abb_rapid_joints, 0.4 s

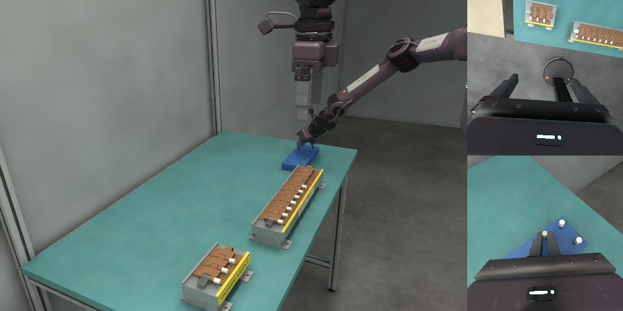R joints 72 48 -123 55 -17 -23 -38, 641 -539 67, 57 -43 -71, -60 -80 0, 10. L joints -20 140 38 108 -79 46 139, 438 264 481, 0 0 -100, 0 -100 0, 110. Torso joints 889. Base. Camera 293 945 684, 38 -83 -41, -92 -40 -3
T_ROB_R: MoveAbsJ [72.4,47.7,-123.0,54.9,-17.1,-22.9,-38.4], vmax, fine, tool0;
T_ROB_R: g_MoveTo 10.3;
T_ROB_L: MoveAbsJ [-20.4,140.3,38.2,108.1,-78.8,45.6,139.1], vmax, fine, tool0;
T_ROB_L: g_MoveTo 110.0;
Set_torso [888.8];
Set_base [0.0,0.0,0.0];

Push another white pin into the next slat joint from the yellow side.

T_ROB_R: MoveAbsJ [80.5,54.9,-121.4,65.9,-23.2,-26.0,-40.3], vmax, fine, tool0;
T_ROB_R: g_MoveTo 0.2;
Set_base [0.1,0.0,0.0];
